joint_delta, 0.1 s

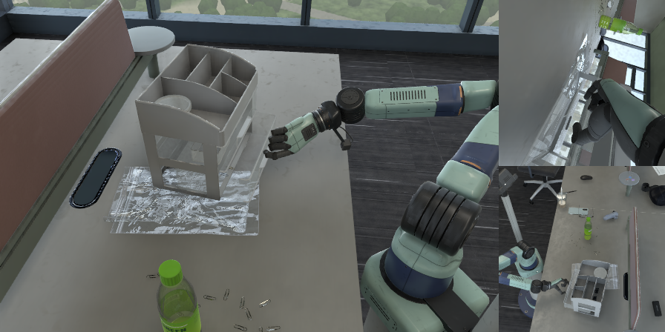R joints 67 72 88 122 -9 28 -148, 450 165 68, 68 58 -44, -65 76 0, 35, tips 15 12 112, 15 81 113, 7 43 74, -10 41 66, -22 39 60. Camera -328 595 776, 68 -32 -66, -43 -90 0

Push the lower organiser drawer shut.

R469498492482500488504499i500500500m500500500r500500500l500500500
